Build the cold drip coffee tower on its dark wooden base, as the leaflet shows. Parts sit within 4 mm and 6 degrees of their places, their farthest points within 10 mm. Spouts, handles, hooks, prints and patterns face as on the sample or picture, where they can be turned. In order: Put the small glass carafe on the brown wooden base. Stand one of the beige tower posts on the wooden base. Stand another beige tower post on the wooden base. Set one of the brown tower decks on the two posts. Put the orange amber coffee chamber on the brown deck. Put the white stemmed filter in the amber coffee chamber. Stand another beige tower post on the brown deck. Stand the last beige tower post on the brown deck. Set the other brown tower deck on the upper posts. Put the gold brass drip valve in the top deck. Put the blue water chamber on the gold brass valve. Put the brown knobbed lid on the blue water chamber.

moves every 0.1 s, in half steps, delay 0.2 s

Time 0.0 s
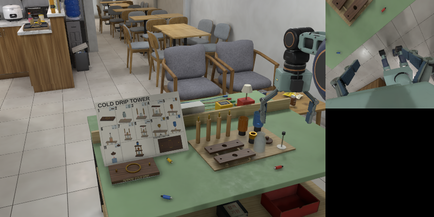C525 R602616468500600500600500493138e621552383

hold
B503502500
B512508500
B524515500
B536523501
B544528501
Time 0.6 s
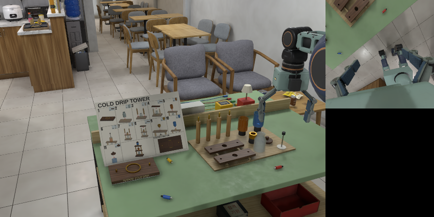C525 R599616473500600500600500493138e618552388

B549531501
B550532501
B548531501
B543527501
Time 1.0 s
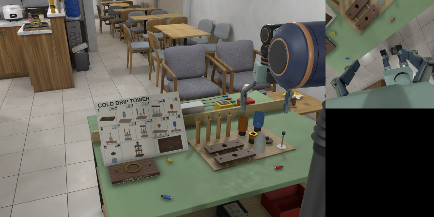C525 R587616495500600500600500493138e606552410

B535522501
B525516500
B513508500
hold
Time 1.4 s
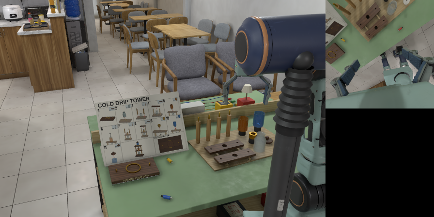C525 R577617512500600499600500494138e597552427

hold
hold
hold
hold
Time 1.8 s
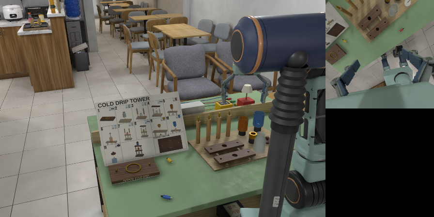C525 R577616512500600500600500494138e597552427

hold
R500496500
R500486500e500486500
R500470500e500468500
R500456500e500458500
R500448500e500458502
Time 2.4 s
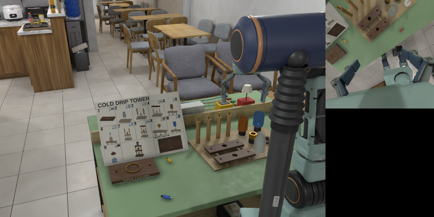C525 R577614512500600500600500494138e597549427

R500450500e500458502
R500458500e500458500
R500462500e500460500
R500462500e500460500
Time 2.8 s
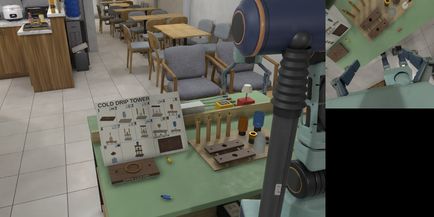C525 R577603512500600500600500494138e597540428

R500462500e500460500
R500462500e500460500
R500468500e500460500
R500482500e500468500
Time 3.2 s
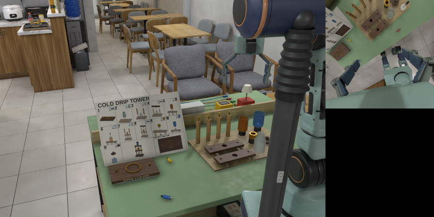C525 R577595512500600500600500494138e597531428

hold
hold
hold
hold
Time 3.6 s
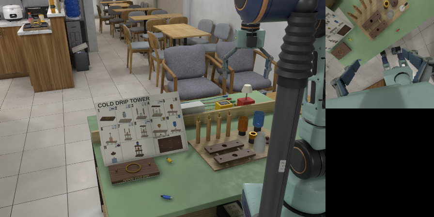C525 R577592512500600500600500494138e597527428

R502500500
R507510507
R515526515502500500460
R525546526502500500460
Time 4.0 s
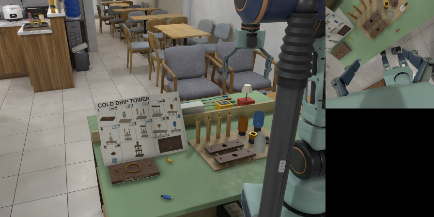C525 R578592513500600500600500494138e597527428

R536562532504502499460
R541574539506502499460
R545578542508500500464
R545580542511500498500
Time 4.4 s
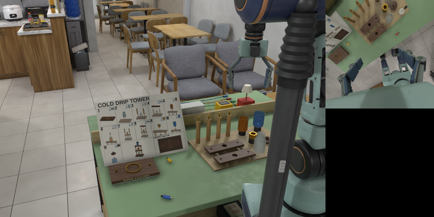C525 R585605520500600502600500493108e597528432

R543580539511502498500
R543580539511502498500
R545582542510502500500
R543582541510502500500
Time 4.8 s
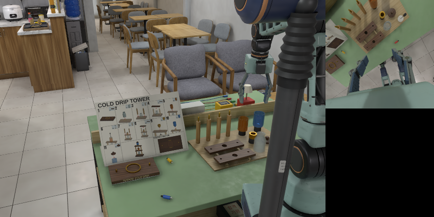C525 R594623529501600509600500492086e597529439

R541582539511500498500
R541582539511500498500
R541584539511502498500
R539584539511502498500
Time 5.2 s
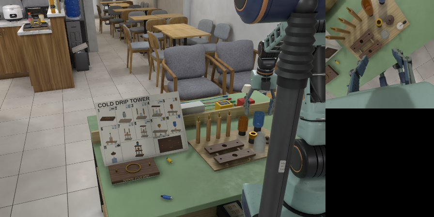C525 R603639537501599515600500492086e598532446

R537586538510502500500
R532580533508502500500
R527576528506500499500
R514556519506500499500
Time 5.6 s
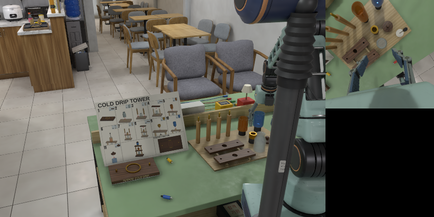C525 R612660546502598521599500490086e601539462

R508536512
R501516504
hold
hold
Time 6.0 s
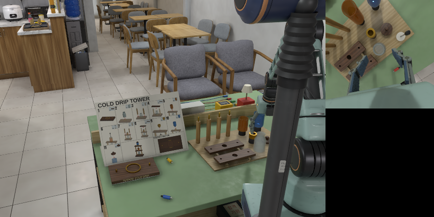C525 R614669549502597524599500490086e603543468

hold
hold
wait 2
R501514506
R503528513
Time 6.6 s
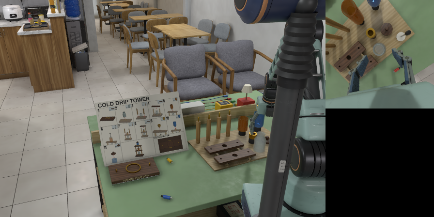C525 R614669549502597524599500490086e603543468

R504546519
R504556521502502500500
R503554517
R502546513
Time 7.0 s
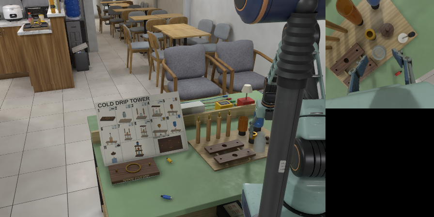C525 R615678553502597524599500489086e604549475

R500536508
R501524506
R500510502
R500504500
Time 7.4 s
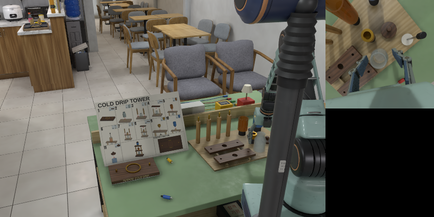C525 R615686555503597525599500489086e604554480

hold
R500500500500500500461
hold
hold
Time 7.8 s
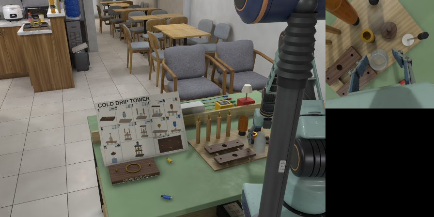C525 R615687555503597525599500489084e604554480

hold
hold
hold
hold
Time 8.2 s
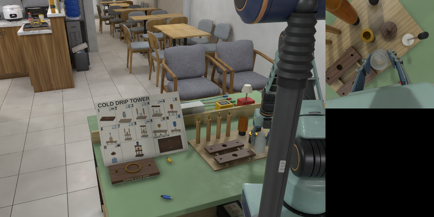C525 R615687555503597525599500489055e604554480

hold
R500484500
R498466500
R492450498
R480440496
R453440488
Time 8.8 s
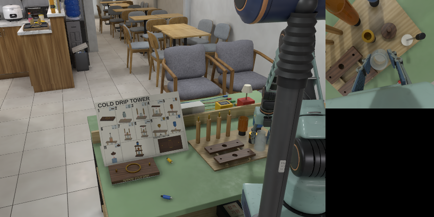C525 R615682555502597525599500489055e604551477

R426448481
R411460478
R405468476
R403476476
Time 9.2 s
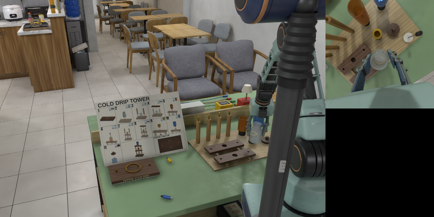C525 R603670552503597525599500489055e595544468

R400480478
R399484475
R401486476
R401488476
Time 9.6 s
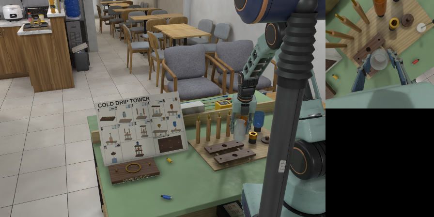C525 R581665547503597525599500488055e584541462

R401490476
R399492475
R397494475
R399496477
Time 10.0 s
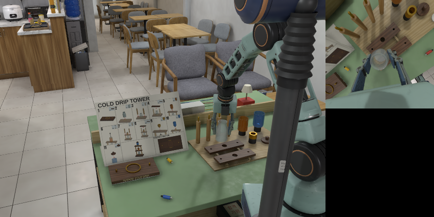C525 R559663541503597525599500488055e574541457

R399498475
R399498475
R399498475
R397500475
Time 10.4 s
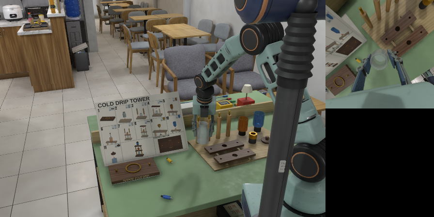C525 R537662536503597525599500488055e564543454

R399504475
R399504475
R399506475
R399508475
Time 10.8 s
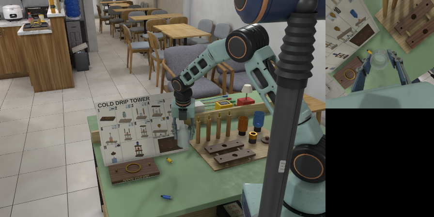C525 R515662530503597525599499488055e554548453

R401510476
R401514476
R399518475
R403522476
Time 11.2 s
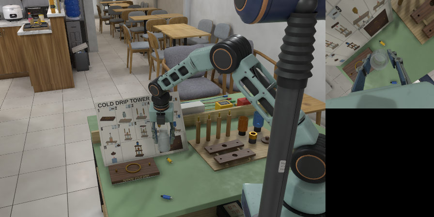C525 R493664525504597525599499488055e542557452

R405526476
R416536481
R434544484
R461542490
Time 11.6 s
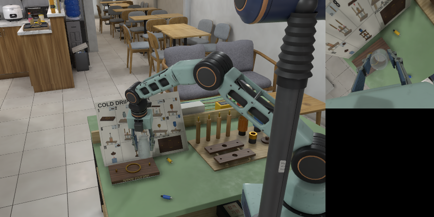C525 R471669520504597525599499488055e531571452

R484532497
R498516502
hold
hold
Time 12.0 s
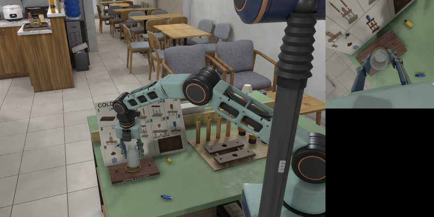C525 R464678518503597525599500489055e527578452

R500498500
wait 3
R500502500
R498506500
R498510500
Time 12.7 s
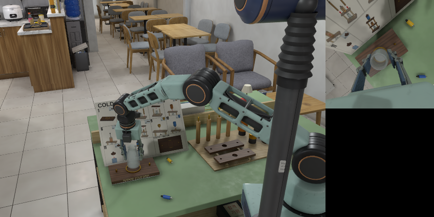C525 R464678518503597525599500489055e527578452

R498510500
R498510502
R498510502
R500512500
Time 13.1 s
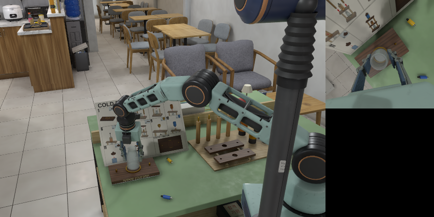C525 R464680518503597525599500489055e527579453

R500510500
R500510500
R500510500
R500512500
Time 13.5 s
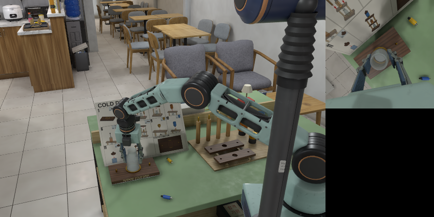C525 R463683518503597525599500489055e526581453

R500500500
hold
hold
hold
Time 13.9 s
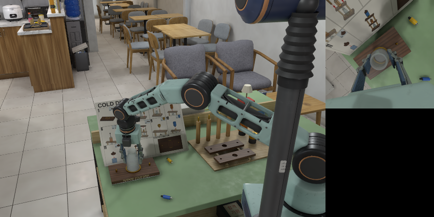C525 R463683518503597525599500489055e526580453

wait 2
R500500500500500500527
R502500498
hold
R500500500
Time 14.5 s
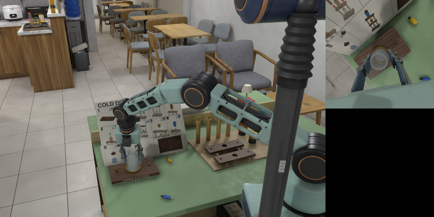C525 R463683518503597525599500489057e526580453

hold
hold
hold
hold
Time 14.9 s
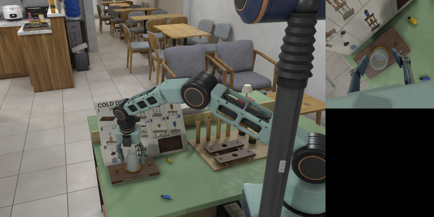C525 R463683518503597525599500489082e526580453

R499484496
R498466491
R499442485
R500428482
R503420484
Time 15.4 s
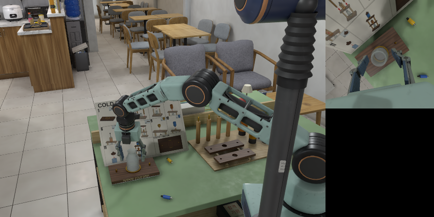C525 R463676516503597525599500489082e528576451

R513424497500502500470
R535432517500506498500
R556438536498508498500
R570446549498508500500
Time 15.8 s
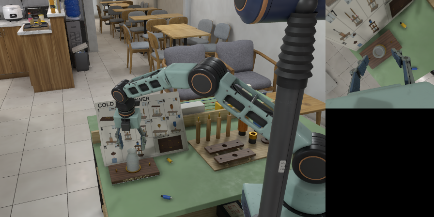C525 R467659516503597525599500487074e532566449

R577452554500508500500
R579460555500508500500
R578464557500510500500
R582468560500510498500
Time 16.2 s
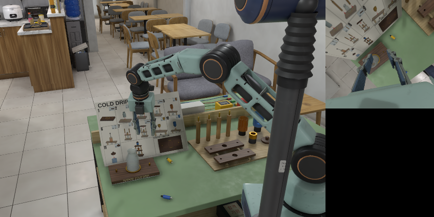C525 R483648527504597525598500481052e542558452

R582472560498510498500
R581476562498510500500
R583480564500510500500
R585484562500510500500
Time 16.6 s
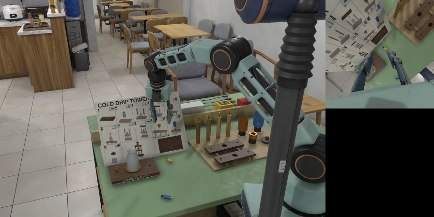C525 R501642540506597523596500473052e550554457

R583490562500510498500
R583496564500510498500
R583506564500510500500
R581516564502510500500
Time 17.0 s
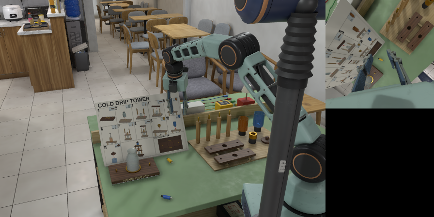C525 R520640554509597523594499466052e556554464

R575528560502508500500
R563546552500506500500
R550558543500506500500
R529552526
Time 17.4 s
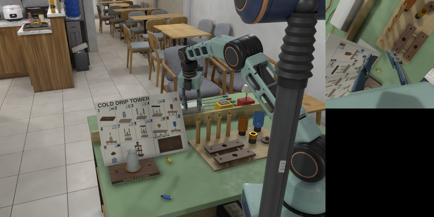C525 R536646567509597522592500460052e561558472

R514536513
R503518505
hold
R500500500
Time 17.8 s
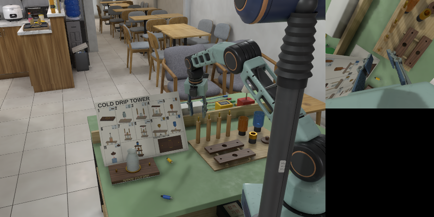C525 R540654571510597522591500459052e562562476

hold
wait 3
R501516504
R502534509
R505552513
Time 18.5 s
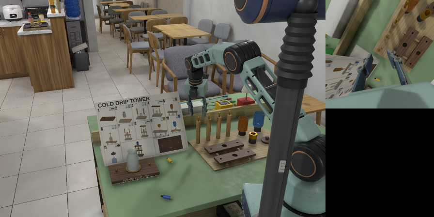C525 R540654571510597522591500459052e561563477

R507560516
R507560514
R505552513
R504540509
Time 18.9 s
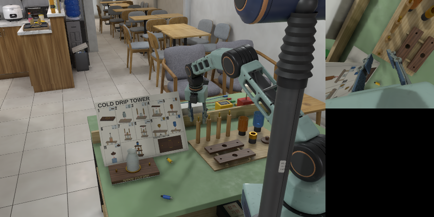C525 R541666574510597522591500459052e561569481

R503528507
R502514502
hold
hold
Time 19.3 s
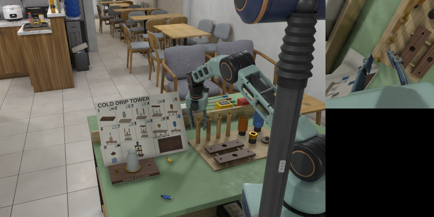C525 R542674576510597522591500459052e560573483

R500498500500500498460
R500500500500500498460
R500500500500500500462
hold
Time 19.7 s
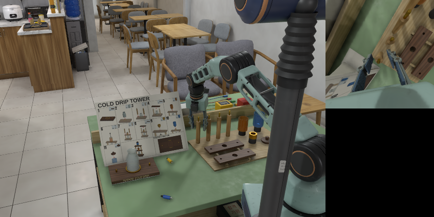C525 R542674576511597522591499459044e560573483

hold
hold
hold
hold
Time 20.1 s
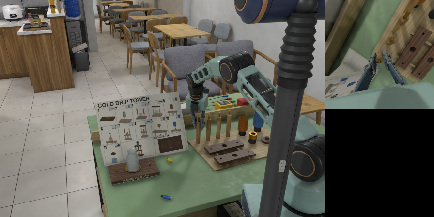C525 R542674576511597522591500459021e560573483

R500482502
R500464502
R500446500
R498434498
R495416495
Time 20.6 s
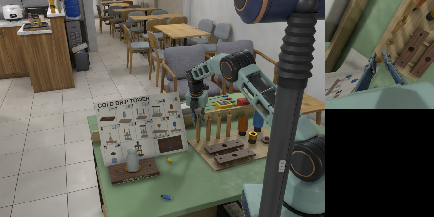C525 R542667576510597523591500459021e561570482

R487402491500496500500
R471404482500492500500
R455410470500488500500
R441422461500486498500
